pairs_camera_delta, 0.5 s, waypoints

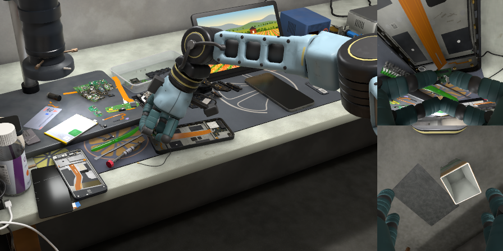R 592 111 753, -1 84 54, -96 -16 24, 112, tips 19 -66 131, 19 66 131, -19 66 131, -19 -66 131. L -81 18 963, -51 72 48, 0 55 -83, 12, tips 18 17 109, 19 -11 110, -19 -6 110, -19 6 110. Camera 555, 1 -84 -54

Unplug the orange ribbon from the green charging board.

R: position x=+0 y=+0 z=+0 | L: position x=-2 y=-2 z=-2 rotation rx=-0.1 ry=-3.8 rz=+5.9 grip=-12 thumb thumb_x=+0 thumb_y=-2 thumb_z=-1 index index_x=+0 index_y=+4 index_z=-3 middle middle_x=+0 middle_y=+3 middle_z=-2 ring ring_x=+0 ring_y=-3 ring_z=-2
